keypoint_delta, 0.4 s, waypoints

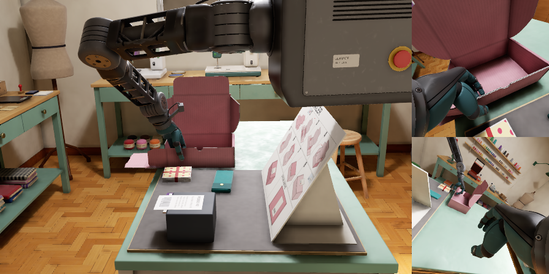R 425 296 1413, -17 98 9, -93 -20 32, 46, tips 15 17 124, 21 78 126, 4 77 125, -12 78 122. L -98 499 1346, 29 93 -22, -8 -21 -97, 25, tips 15 -23 124, 22 -64 125, 4 -63 124, -12 -63 121. Base. Camera 1362, -1 31 95, 100 3 0

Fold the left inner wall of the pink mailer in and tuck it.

R469468521534497489520513481t500500500i500499499m500500500r500500500 L500468500500499494501502505t500499500i500494501m500493501r500493500 B500500500
